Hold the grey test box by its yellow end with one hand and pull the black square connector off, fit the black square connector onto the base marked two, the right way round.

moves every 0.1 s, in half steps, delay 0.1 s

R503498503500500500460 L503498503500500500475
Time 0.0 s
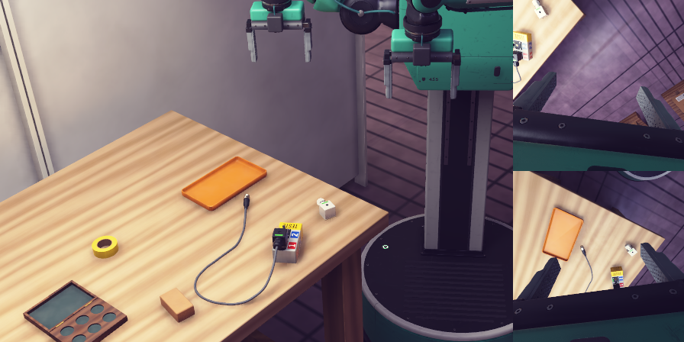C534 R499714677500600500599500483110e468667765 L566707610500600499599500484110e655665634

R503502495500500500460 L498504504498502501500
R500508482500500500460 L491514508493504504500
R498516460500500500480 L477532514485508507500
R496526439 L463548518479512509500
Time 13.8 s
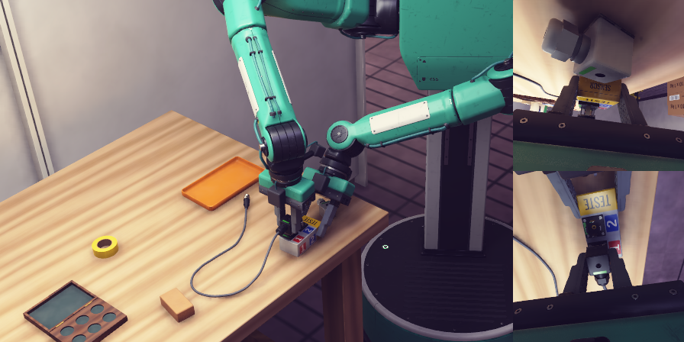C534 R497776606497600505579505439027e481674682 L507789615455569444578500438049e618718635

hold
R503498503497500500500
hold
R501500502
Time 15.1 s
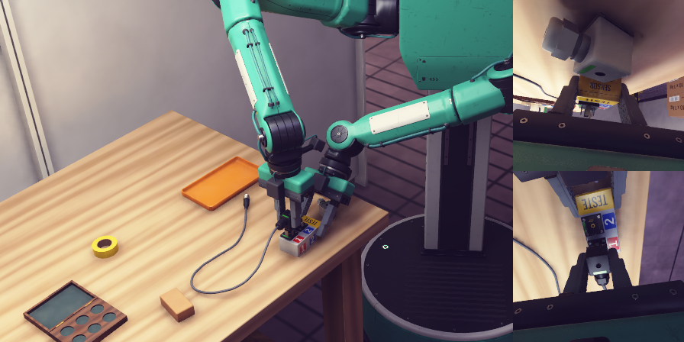C534 R497774606498600498576500435027e479672686 L507789615455570445578500437049e618718635

R509496511502554499500 L504508505505500496500
R510496509500560500500e500500500 L504508505505500496500
R510496509500562500500e496506501 L504506505506500495500
R509498511500564500500e497502500
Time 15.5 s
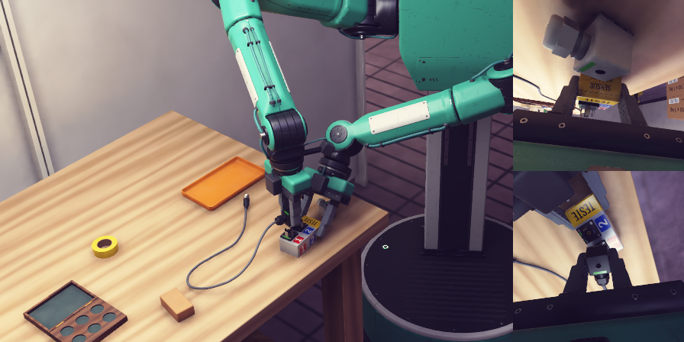C534 R499773608499600499547500412027e478672687 L507789615456572446578500438049e618718635

R510498512500564497500e503496497 L504504505
R512498511500564497500e497504500
R512498511500562500500e496506501
R509500511500562500500e503498497 L504504505
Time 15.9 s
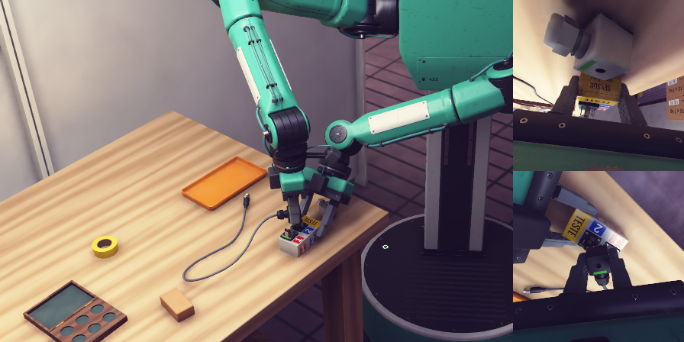C534 R501773610500600499503499400027e478672688 L507789615457573446578500437049e618718636

R509500511502562499500e502500499
R510500509502560499500e493512501
R508502509500556500500
R505502506499544498500
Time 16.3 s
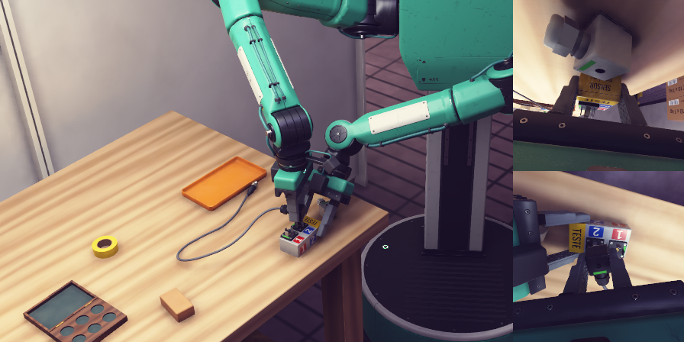C534 R502773612500600500460500408027e477672689 L507789616457573446578500437049e618718635

R505500503499530498500
R504500502500518500500
R501500502
hold
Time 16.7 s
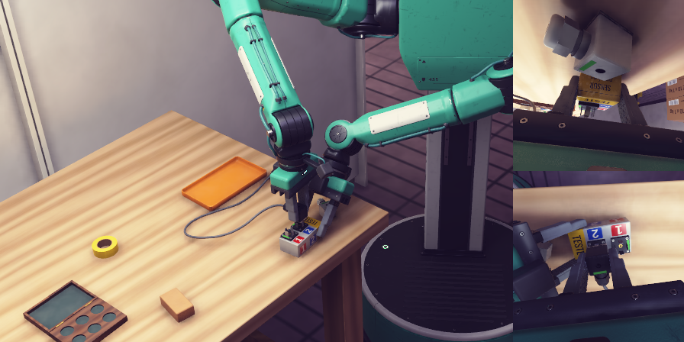C534 R503774612500600499439500421027e478671689 L507789616457573446578500438049e618718635

R501498502500500500500
hold
R501498504
R501502507
R501504507
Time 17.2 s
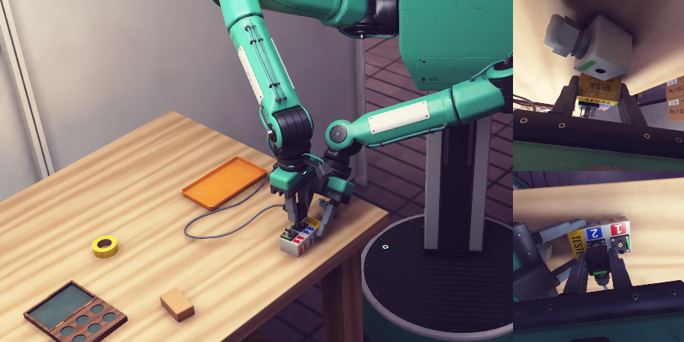C534 R502774612500600500439500421027e478671689 L507789616457573446578500438049e618718635

R501506504
R503506503
R504510502
R503508500
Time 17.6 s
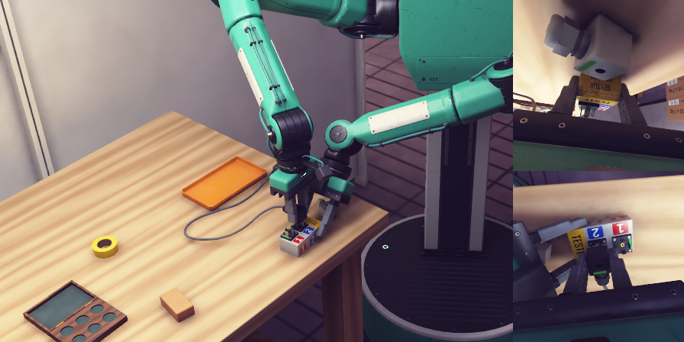C534 R502776613500600500439500421027e478672689 L507789616457573446578500438049e618718635

hold
hold
R501498502501500502500
hold
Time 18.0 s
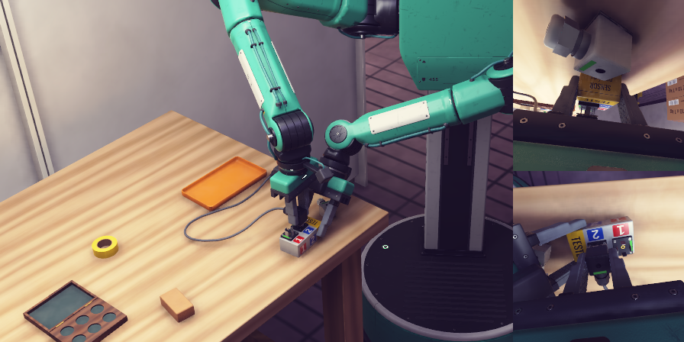C534 R503777613500600500438500421027e478672688 L507789616457573446578500438049e618718636

R501502502
R501510502500500500500
R501516502
R501522502
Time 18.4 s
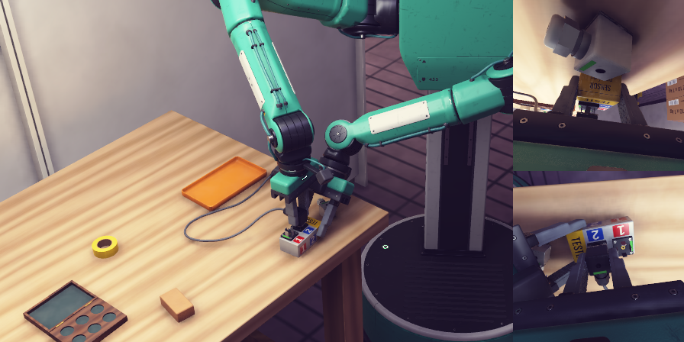C534 R503778613500600500438500421027e478672688 L507789616457573446578500438049e618718636

R501524502
R501528502
R500532503
R500534503
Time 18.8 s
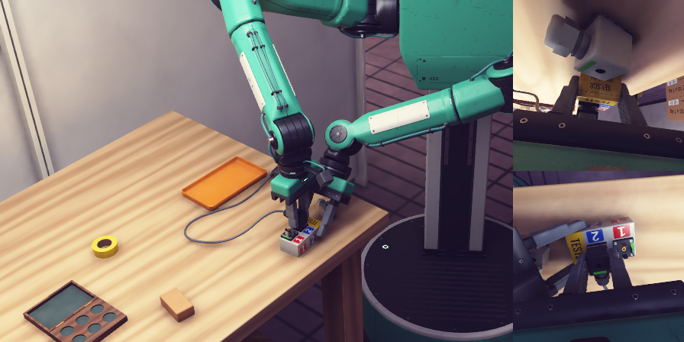C534 R503779613500600500438500421027e478673687 L507789616457573446578500438049e618718636

hold
hold
R500520503
R500514503
R501506502
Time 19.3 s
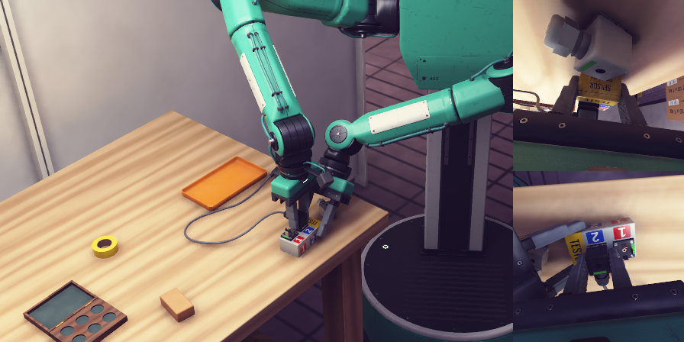C534 R503780613500600500438500421027e478673686 L507789616457573446578500438049e618718636

R501502502
R501498502
R501494502
hold
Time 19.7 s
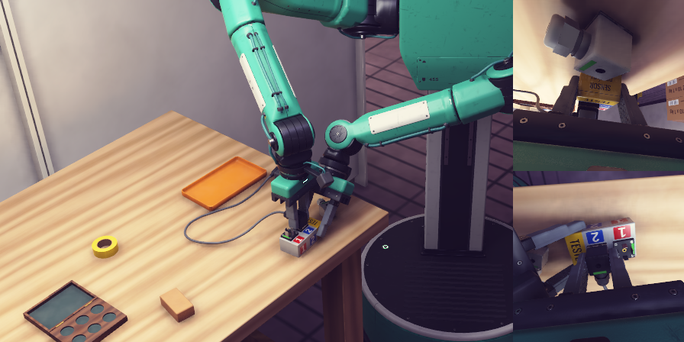C534 R503780613500600500438500421027e478673687 L507789616457573446578500438049e618718636

L503504503503500497500
hold
hold
hold
R503498503500500500510
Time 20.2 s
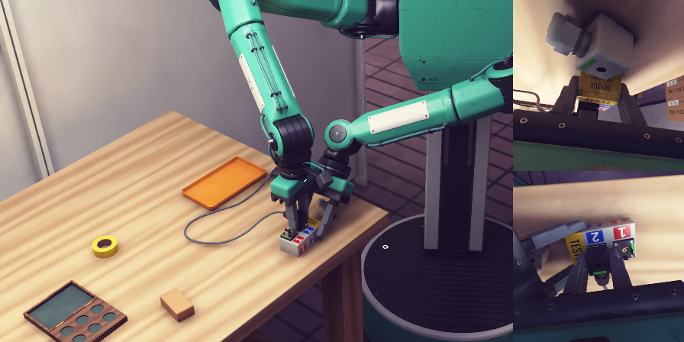C534 R502779613500600500439500421027e478673687 L507789616457573447578500438049e618718636

R503498503500500500505
hold
R500498500
hold
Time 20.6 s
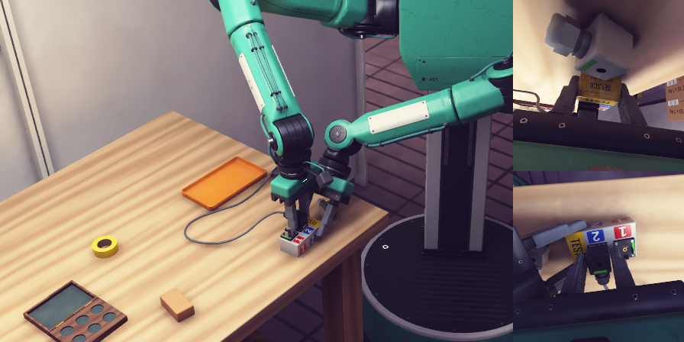C534 R502779613500600500439500421032e478673687 L507789616457573446578500438049e618718636

R501494502
R501488502
R503476500
R503462500 L504502505503500497510
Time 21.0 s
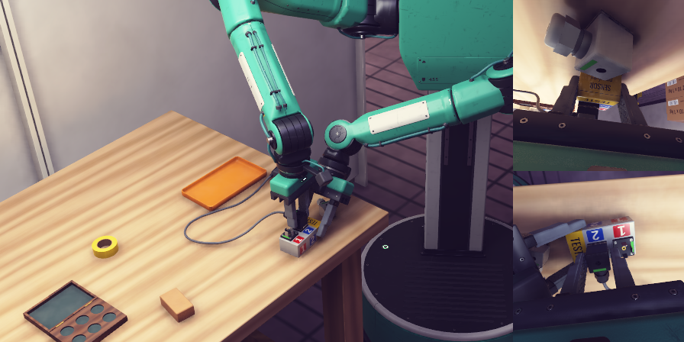C534 R502778613500600500439500421032e478673687 L507789616457573446578500438049e618718636

R503440503 L504502505503500497505
R501420502
R501410502 L503498503502500499504
R504410502 L503498503500500500511
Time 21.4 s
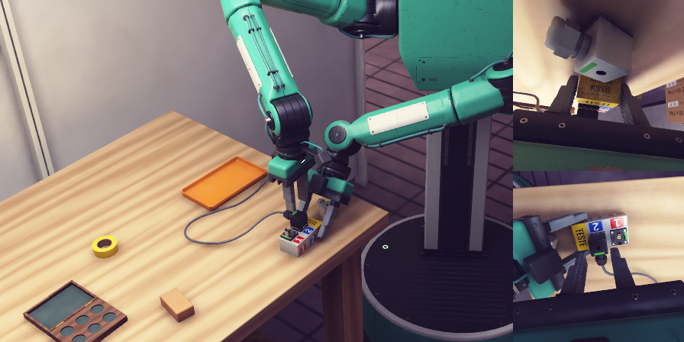C534 R502765613500600500439500421032e478668692 L507790616458574447578500438055e618718636

R503414500
R503420500500500500528 L504496502500500500510
R501438502 L508490506
R501458502 L513480513
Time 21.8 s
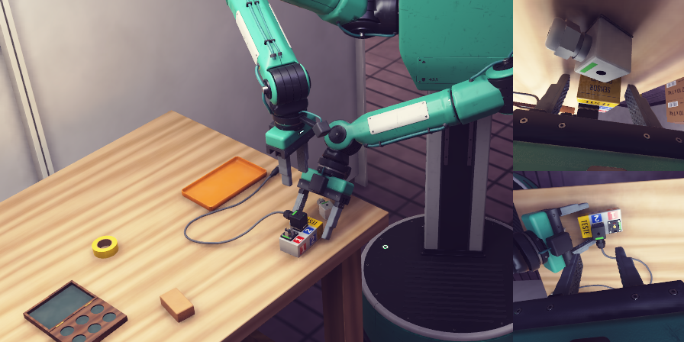C534 R503748613501600500439500421056e479662697 L507790616458574447578500438075e618718636

R501480502 L519464523
L526450531
L528438534
L528432534
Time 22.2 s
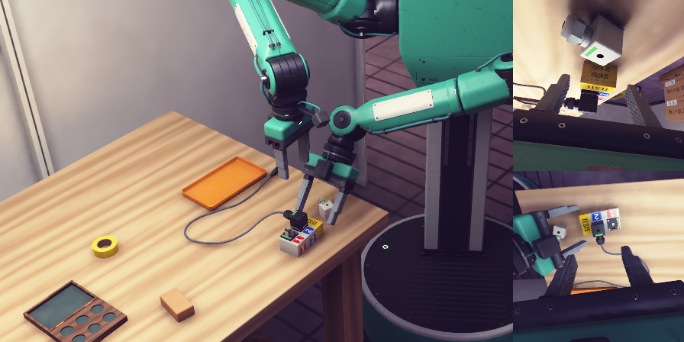C534 R502744613500600500438500421060e479660699 L511782621458574447578500438075e621713634

R503498503 L525432534
L523438528
L517452520
L512466514
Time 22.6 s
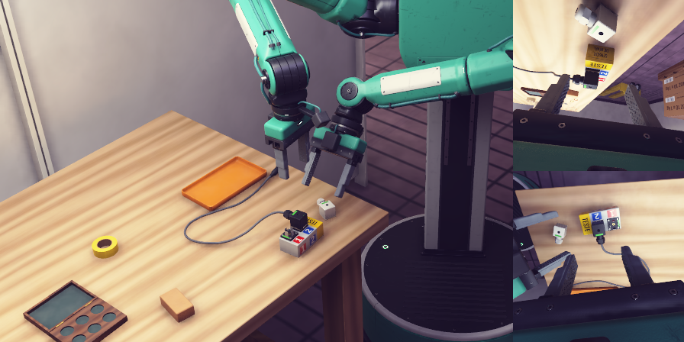C534 R502744613500600500438500421060e479660699 L516769627458574447578500438075e625703632

hold
L504492502
hold
hold
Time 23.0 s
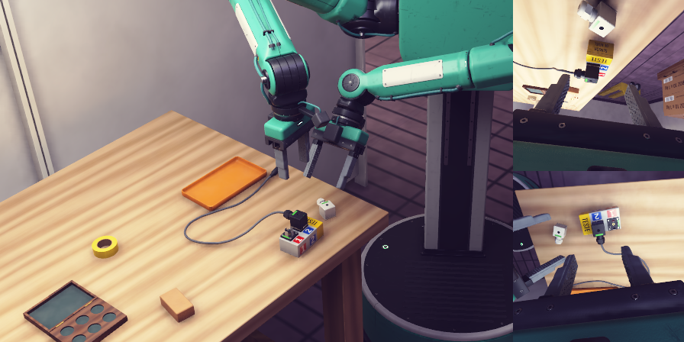C534 R502745613500600500438500421060e479660699 L517766628458574447578500438075e626700632

hold
hold
hold
hold
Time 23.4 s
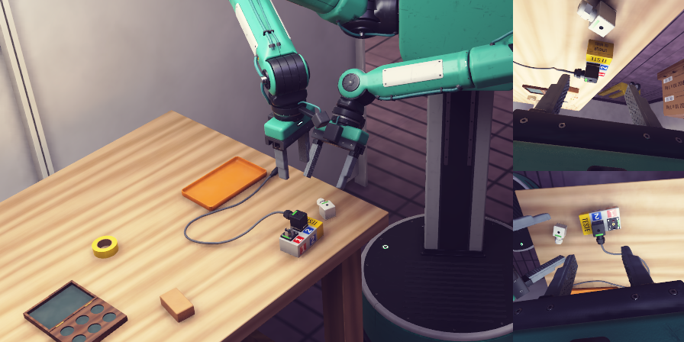C534 R502745613500600500438500421060e479660699 L517766628458574447578500438075e626700632

hold
hold
hold
hold
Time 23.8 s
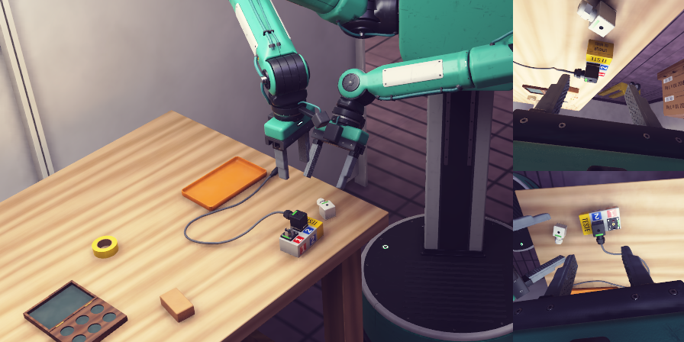C534 R502745613500600500438500421060e479660699 L517766628458574447578500438075e626700632

done
